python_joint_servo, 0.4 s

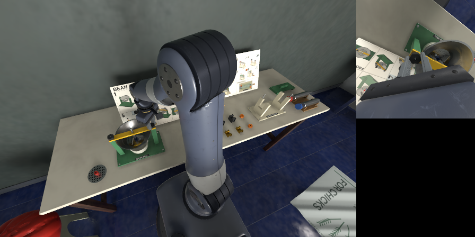R joints -18 24 100 -1 57 153, 424 114 189, -1 -1 -100, -70 71 0, 27. Torso joints 523. Base. Camera 11 127 742, 57 -22 -79, -36 -93 0
arm.servo_j([-0.307, 0.415, 1.742, -0.012, 0.994, 2.673])
arm.gripper.move(0.027)
torso.move(0.523)
base.move(0.000, 0.000, 0.000)

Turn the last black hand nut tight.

arm.servo_j([-0.303, 0.414, 1.745, -0.005, 0.991, 2.913])
arm.gripper.move(0.000)
